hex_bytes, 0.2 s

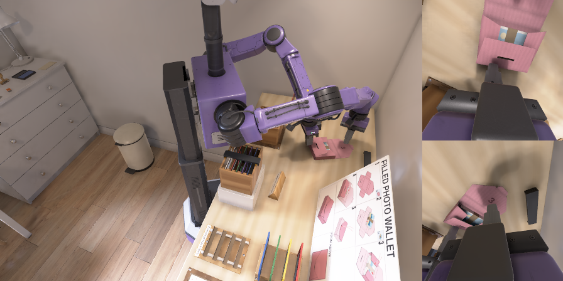R 528 844 800, -11 99 -13, 83 2 -56, 0. L 371 859 819, 16 99 0, 4 0 -100, 0. Base. Camera 1693, -7 70 71, 100 9 0

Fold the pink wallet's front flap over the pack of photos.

88F8D589272792842FFEC80B7FE80580971A803FF5800800800
